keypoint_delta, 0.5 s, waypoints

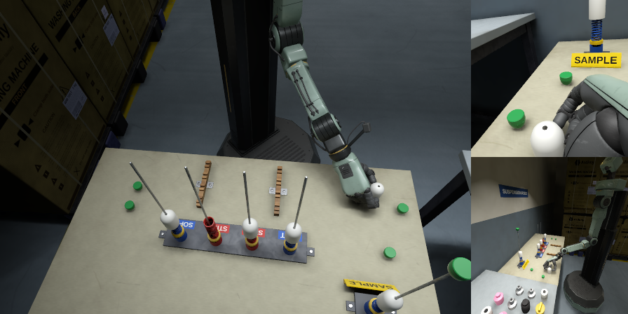R 369 864 425, 68 73 -8, -12 0 -99, 28, tips 22 23 129, 22 89 131, 8 53 89, -13 48 80. Base. Camera 888, -7 83 56, 100 8 0

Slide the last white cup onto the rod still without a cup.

R500500499499499492501499509t500505500i501494500m500500500r500500499 B500500500
